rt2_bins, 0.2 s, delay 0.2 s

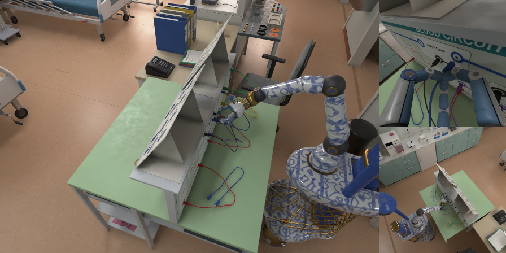R 650 79 270, 67 61 -42, 30 -74 -61, 0, tips 0 -8 133, 6 3 130, -6 7 134. Base. Camera 518 918 1185, 22 -62 -75, -94 -33 0

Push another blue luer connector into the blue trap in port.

0 131 128 128 128 130 130 255 128 128 128 128 128 128 128 128 128 128 128 128
